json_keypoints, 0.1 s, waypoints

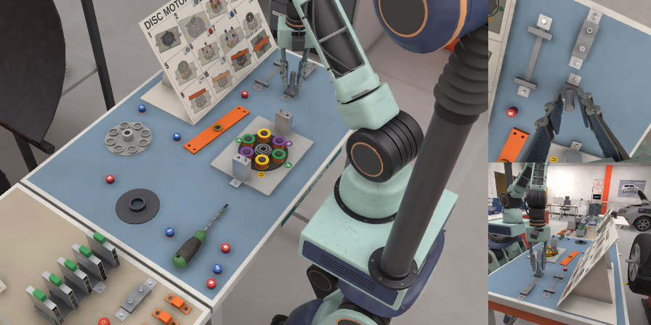R 411 -335 55, 0 0 -100, -80 -59 0, 28. Base. Camera -149 731 1039, 37 -55 -75, -82 -57 1
{"arm": {"points": [411.3, -335.1, 175.0, 430.2, -320.6, 55.0, 391.7, -349.0, 55.0]}, "base": [0.0, 0.0, 0.000]}

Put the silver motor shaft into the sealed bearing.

{"arm": {"points": [411.1, -334.1, 170.3, 430.5, -320.7, 50.2, 391.7, -348.7, 50.3]}, "base": [0.0, 0.3, 0.001]}
